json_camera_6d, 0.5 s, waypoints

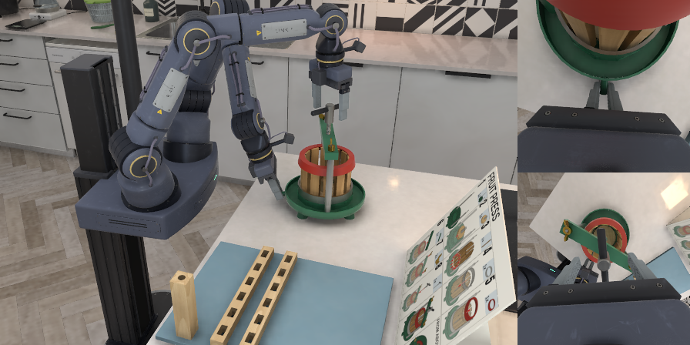R 181 -161 1314, 6 85 52, 56 40 -73, 89. L 56 58 1441, 38 82 44, -4 49 -87, 13. Base. Camera 789, -1 -87 -49
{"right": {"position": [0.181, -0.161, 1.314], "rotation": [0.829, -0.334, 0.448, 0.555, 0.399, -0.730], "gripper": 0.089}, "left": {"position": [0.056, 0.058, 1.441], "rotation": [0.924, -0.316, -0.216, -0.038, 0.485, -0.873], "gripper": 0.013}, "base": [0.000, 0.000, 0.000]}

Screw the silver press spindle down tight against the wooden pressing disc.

{"right": {"position": [0.127, -0.171, 1.324], "rotation": [0.834, -0.281, 0.475, 0.552, 0.400, -0.732], "gripper": 0.089}, "left": {"position": [0.056, 0.058, 1.441], "rotation": [0.923, -0.318, -0.217, -0.038, 0.485, -0.874], "gripper": 0.000}, "base": [0.000, 0.000, 0.000]}
